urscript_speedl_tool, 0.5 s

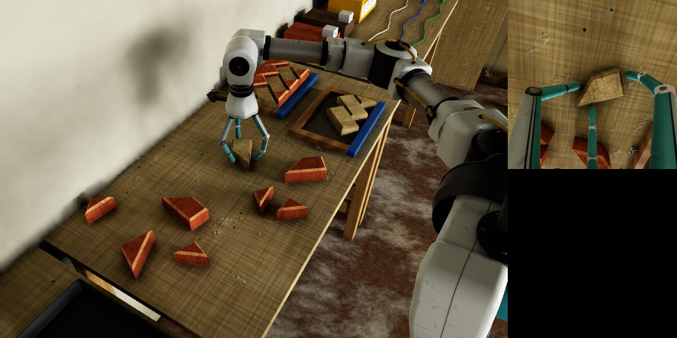R -30 746 855, 0 100 0, 76 0 65, 89, tips 0 -36 200, 70 40 199, -31 18 199. Base. Camera 774, 0 69 73, 100 0 0

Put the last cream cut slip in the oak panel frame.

speedl(in_tool([0.001, -0.001, 0.002, 0.00, 0.00, 0.00]), a=5)
rq_move(145)
set_thumb([0.000, 0.026, 0.000])
set_index([-0.018, -0.010, 0.000])
set_middle([0.019, -0.012, 0.000])
set_base([0.000, 0.000, 0.000])
